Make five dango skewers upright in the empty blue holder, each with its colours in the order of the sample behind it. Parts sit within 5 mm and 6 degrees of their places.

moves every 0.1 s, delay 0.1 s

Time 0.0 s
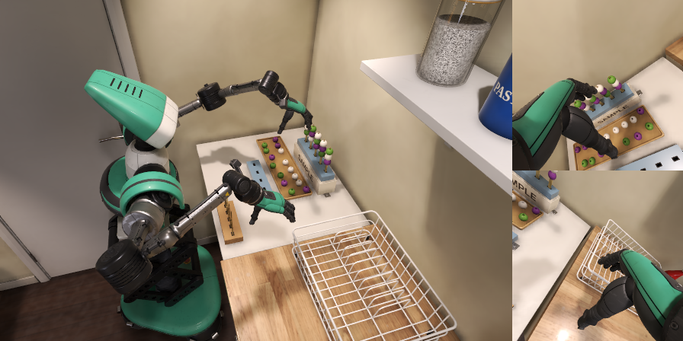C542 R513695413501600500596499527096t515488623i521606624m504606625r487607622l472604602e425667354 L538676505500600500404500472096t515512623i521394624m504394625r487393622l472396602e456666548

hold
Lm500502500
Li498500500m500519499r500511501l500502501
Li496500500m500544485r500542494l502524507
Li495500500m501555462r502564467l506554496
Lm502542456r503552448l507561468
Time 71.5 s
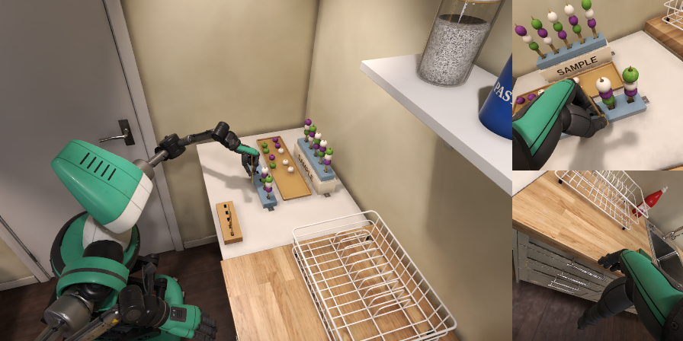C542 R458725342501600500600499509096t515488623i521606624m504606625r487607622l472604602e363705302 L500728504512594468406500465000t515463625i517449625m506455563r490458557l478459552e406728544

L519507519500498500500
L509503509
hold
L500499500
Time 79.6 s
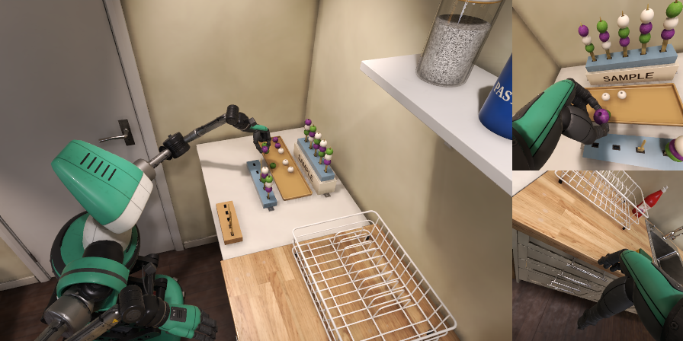C542 R458725342501600500600499509096t515488623i521606624m504606625r487607622l472604602e363706302 L510718530522594474423501436013t515475624i515436626m507457565r490459558l478459553e412723540

L491482479500509500500
L494488486499506500500e502493498
L497494493
L499497499500501500500
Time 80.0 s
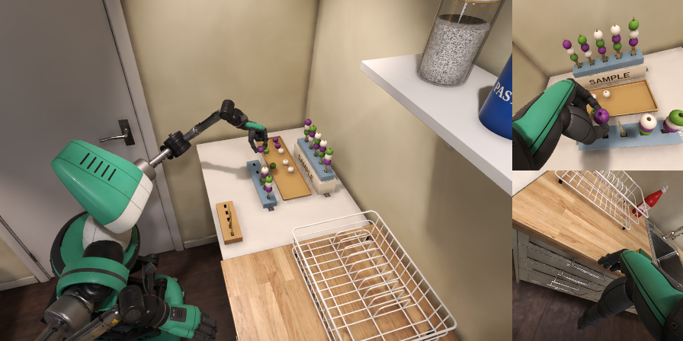C542 R458725342501600500600499509096t515488623i521606624m504606625r487607622l472604602e363705302 L506710520518594471415501448013t515475624i515436626m507457565r490459558l478459553e414720539

L500500500
hold
hold
hold
L501501493
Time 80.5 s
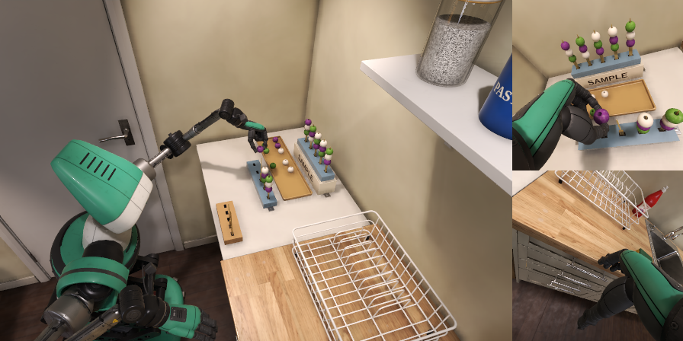C542 R458725342501600500600499509096t515488623i521606624m504606625r487607622l472604602e363705302 L506709519518594471414501449013t515475624i515436626m507457565r490459558l478459553e414720539

L503502485
L504502483
L503502488
L501503494
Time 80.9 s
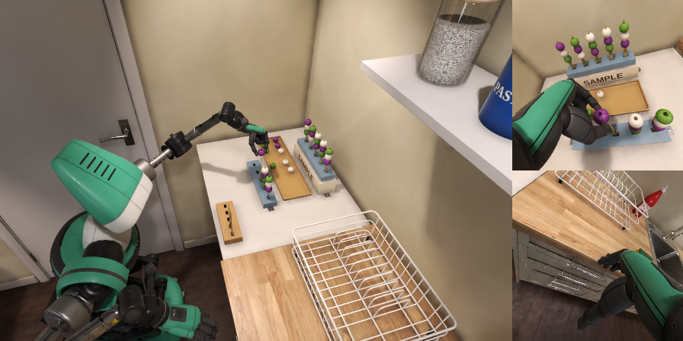C542 R458725342501600500600499509096t515488623i521606624m504606625r487607622l472604602e363705302 L507710514518594471414501448013t515475624i515436626m507457565r490459558l478459553e415720538

L500504498
L500504500
L500506500
L499510500
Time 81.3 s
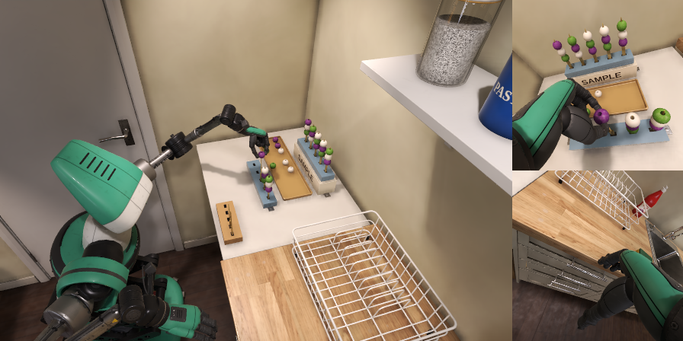C542 R458725342501600500600499509096t515488623i521606624m504606625r487607622l472604602e363705302 L507712513518594471414501448013t515475624i515436626m507457565r490459558l478459553e416721538

L499516500
L500524500
L500530500
L500533500
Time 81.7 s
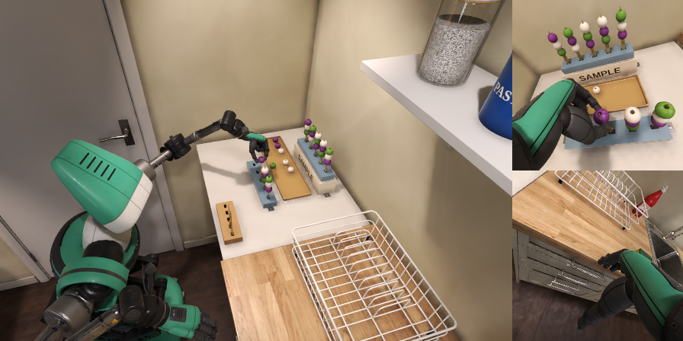C542 R458725342501600500600499509096t515488623i521606624m504606625r487607622l472604602e363705302 L507720513518594471414501448013t515475624i515436626m507457565r490459558l478459553e413724540

L499533500e486510509
L499527500
L499518500
L499509500
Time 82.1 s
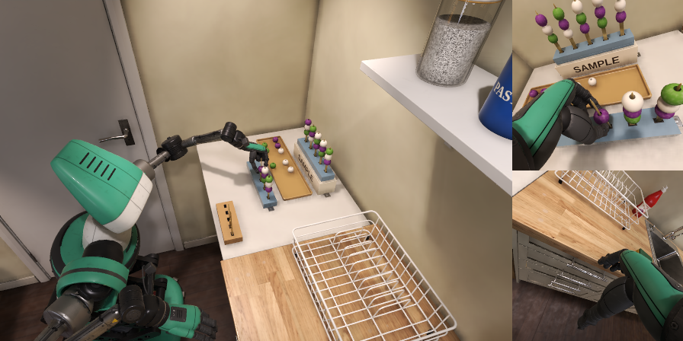C542 R458725342501600500600499509096t515488623i521606624m504606625r487607622l472604602e363705302 L507732513518594471414501448013t515475624i515436626m507457565r490459558l478459553e408729543

hold
L500500499
hold
hold
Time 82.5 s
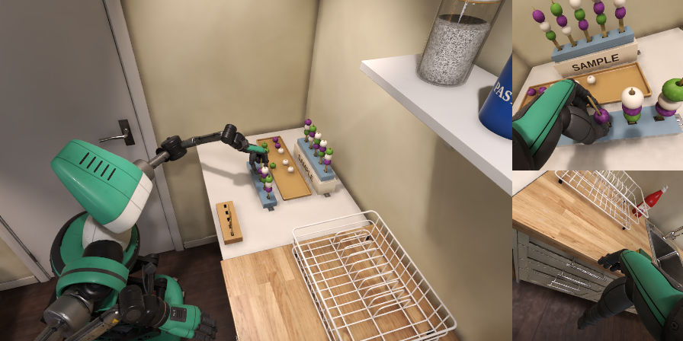C542 R458725342501600500600499509096t515488623i521606624m504606625r487607622l472604602e363705302 L507734513518594471414501448013t515475624i515436626m507457565r490459558l478459553e408730543

hold
L500500500t500496499i500504499
L500501500t501500500i500501500
Lt500501500i500499500
Lt500501500i500498500
L499498501t500502500i500498500
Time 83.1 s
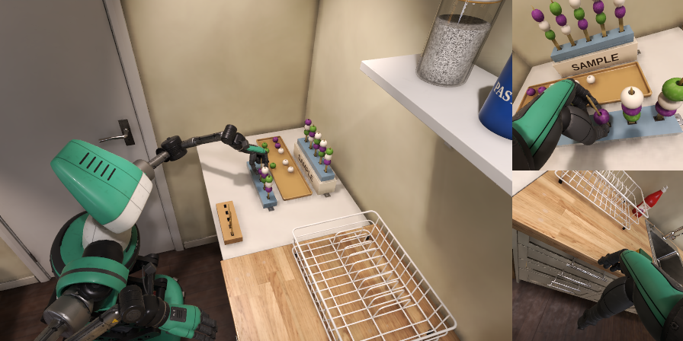C542 R458725342501600500600499509096t515488623i521606624m504606625r487607622l472604602e363705302 L507735513518594471414501448015t515476625i515435626m507457565r490459558l478459553e408730543

L498496502t500503500i500497500
L495494509t500508500i500491500m500500502r500500502l500500502
L492494517t500510500i500488500m500500504r500501504
L496497527498497502500t500506500m500500506l501503503
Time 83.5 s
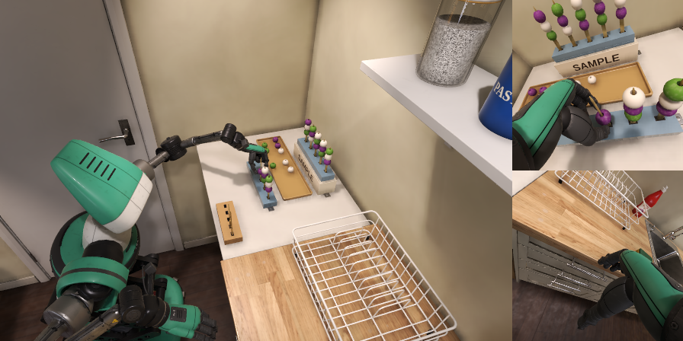C542 R458725342501600500600499509096t515488623i521606624m504606625r487607622l472604602e363705302 L506733514518594471414501448021t515480625i515431626m507457565r490459558l478459553e407730544

L504501534497494504500t500502500i500495499m499500506l501502503
L517508538495490507500m499500505r500500502l501501503
L528513539494488508500r500500502l500500502
L530515535494488509500m500500502r500500502l500500502
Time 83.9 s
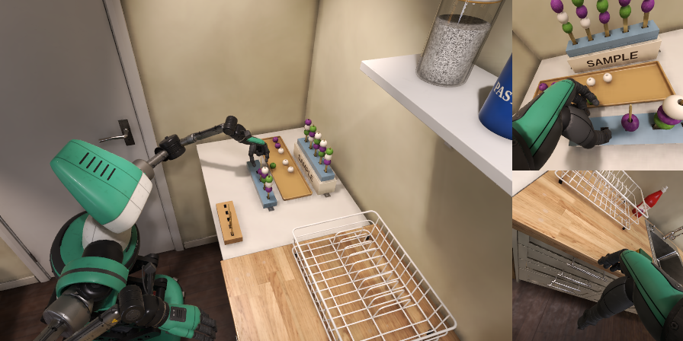C542 R458725342501600500600499509096t515488623i521606624m504606625r487607622l472604602e363705302 L508734527515594468419494442032t515486625i515421625m506457572r490460562l479461557e407729544

L526513531495489508500r500500502l500500502
L519509523496491505500r500500502
L512506515498494503500r500500502
L506502507
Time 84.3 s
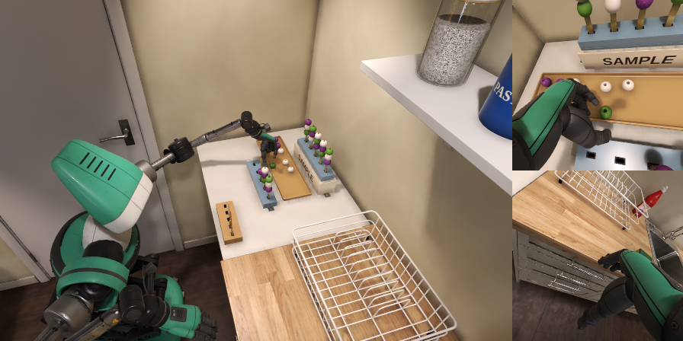C542 R458725342501600500600499509096t515488623i521606624m504606625r487607622l472604602e363705302 L518740540510592462430479432032t515485625i515421625m506457574r490460565l479461559e418726536

L502500502500499500500
hold
hold
L502505498t500495500i500505500
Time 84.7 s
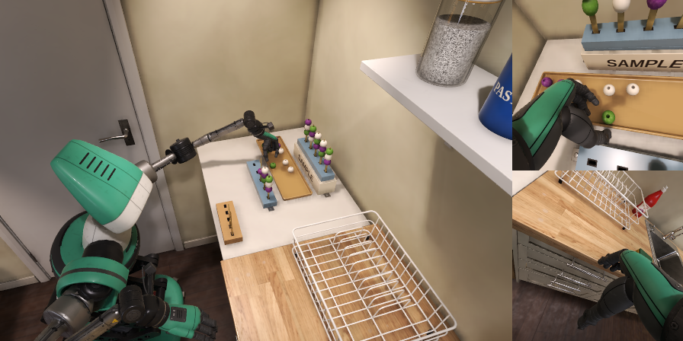C542 R458725342501600500600499509096t515488623i521606624m504606625r487607622l472604602e363705302 L519740542510592461432478430032t515485625i515421625m506457574r490460566l479461559e420726534

L504512496
L504517496t500495500i500505500
L503518497t500495500i500504500
L502516498t500496500i500504500
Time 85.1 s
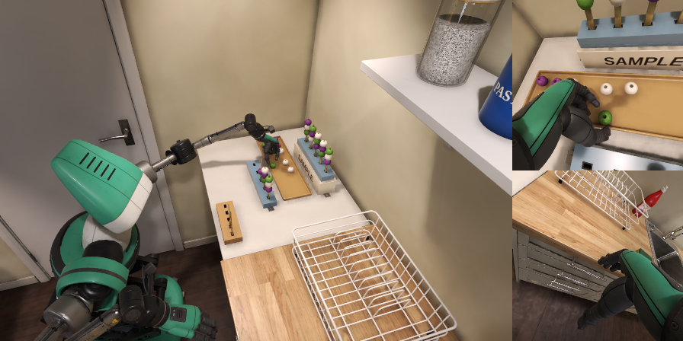C542 R458725342501600500600499509096t515488623i521606624m504606625r487607622l472604602e363705302 L521744541510592461432478430026t515482625i515425625m506457574r490460566l479461559e420728534

L501513499t500495500i500504500e497503503
L500507499t500495500i500504500
L499502500t500495500i500504500
Lt500495500i500504500
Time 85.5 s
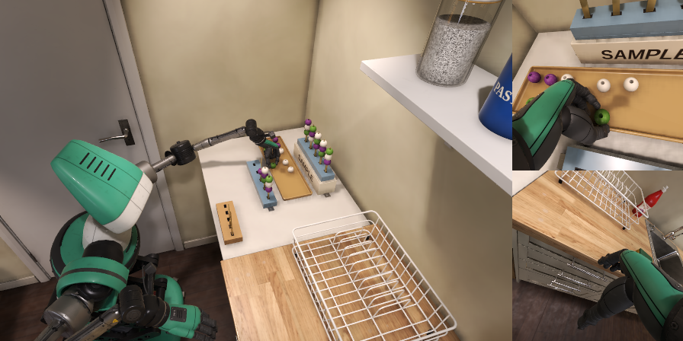C542 R458725342501600500600499509096t515488623i521606624m504606625r487607622l472604602e363705302 L521750540510592462432478430017t515476625i515430625m506457574r490460566l479461559e419730535

Lt500500499i500504500
Lt500500499i500504500
Li500505500
Lt500494499i500502499
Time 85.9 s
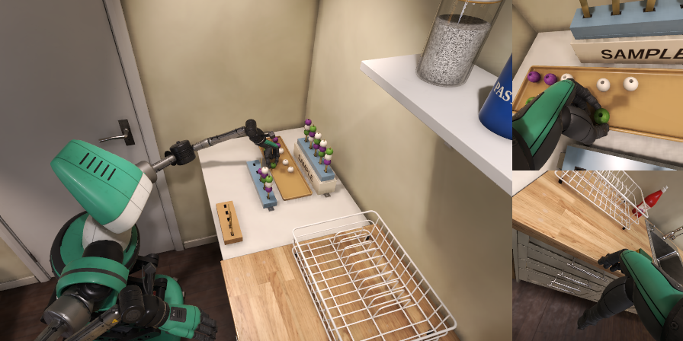C542 R458725342501600500600499509096t515488623i521606624m504606625r487607622l472604602e363705302 L521750540510592461432478430015t515475624i515433625m506457574r490460566l479461559e419730535

L500498500t500489498i500505498m500500497r500500497l500499498
L500490500l501500497
L500479499t501491499m500500497r500500497l501500497
L495467494500501500500t501494499i501506499m500500497r500500497l501499498
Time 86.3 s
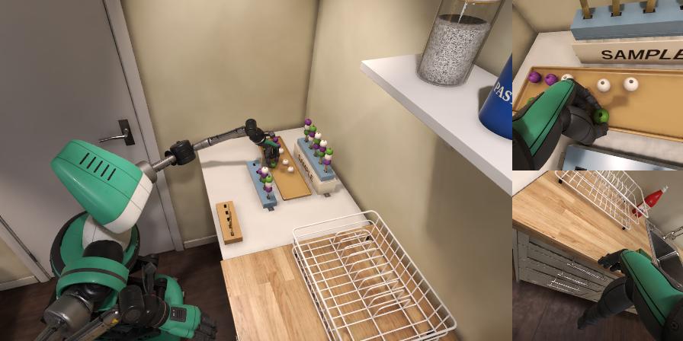C542 R458725342501600500600499509096t515488623i521606624m504606625r487607622l472604602e363705302 L521750540510592461432478430012t515473624i515434625m506457573r490460564l478461558e419729535

L489458488500504500500i501507499m500500497r500500497l500500498
L482456480500507500500m500500497r500500497l500500498
L477458474500508500500m500500497r500500497l500500498
L475460471500509501500
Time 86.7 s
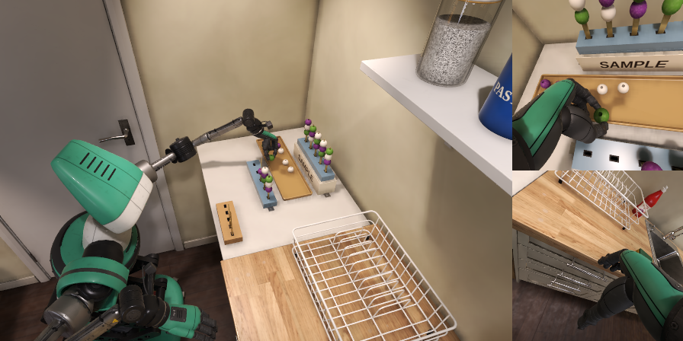C542 R458725342501600500600499509096t515488623i521606624m504606625r487607622l472604602e363705302 L517733535508592461428478434012t515472624i515434625m506457568r490460561l479461555e420724534

L475461470500510501500m500500497r500499498l500499498
L476463471500510500500e497486501
L477466474500509500500
L482474480499507501500t500494499m500499499r499499499l500499499
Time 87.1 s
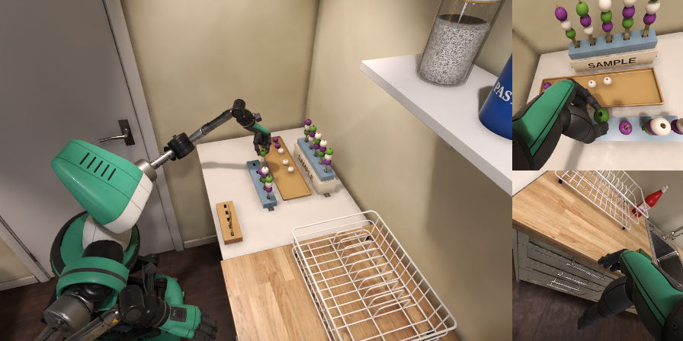C542 R458725342501600500600499509096t515488623i521606624m504606625r487607622l472604602e363705302 L507717523503592461420479444012t515472624i515434625m506457565r490459558l479460553e418719535

L488483486499505501500
L495492493
L498497498
hold
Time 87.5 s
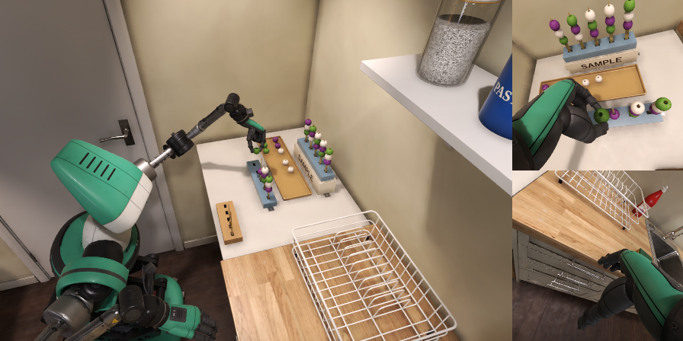C542 R458725342501600500600499509096t515488623i521606624m504606625r487607622l472604602e363705302 L502709517500592460417478450012t515472624i515434625m506456564r490458557l478459552e418716535

hold
L506500495501500497500
L512501490501500495500
L514502489
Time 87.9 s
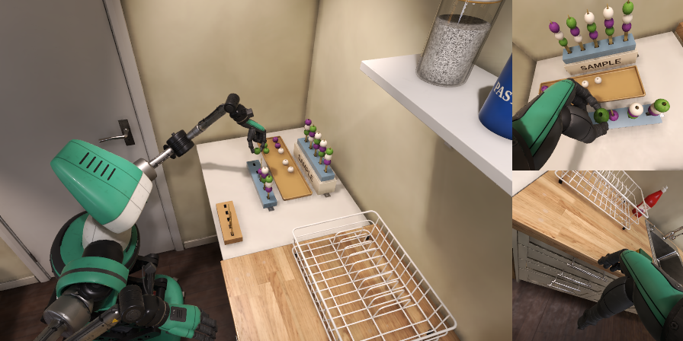C542 R458725342501600500600499509096t515488623i521606624m504606625r487607622l472604602e363705302 L502709516501592460416479449012t515472624i515434625m506456564r490458557l478459552e419716535

L511502492
L506503495
L501504499
L499505501
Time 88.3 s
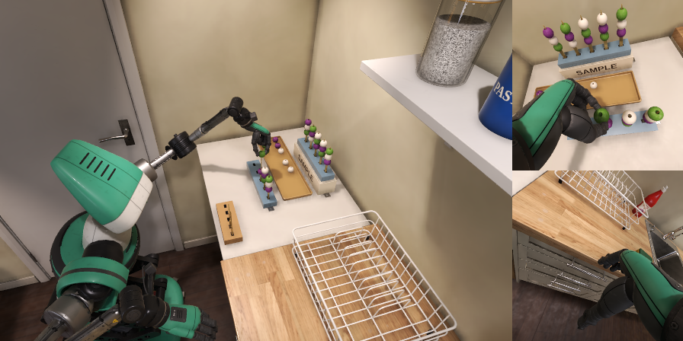C542 R458725342501600500600499509096t515488623i521606624m504606625r487607622l472604602e363705302 L507710512503592461416482450012t515472624i515434625m506456564r490458557l478459552e421717533

L499506501
L500511500
L500517499
L499525500
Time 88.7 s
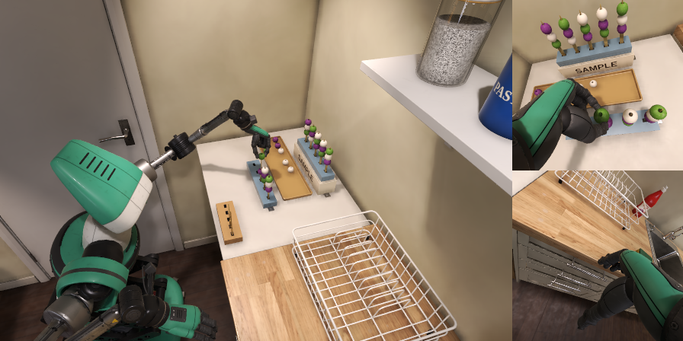C542 R458725342501600500600499509096t515488623i521606624m504606625r487607622l472604602e363705302 L507713513504592461416482449012t515472624i515434625m506456564r490458557l478459552e420719534

L499529500
L499526500
L499519500
L500510500e495502504
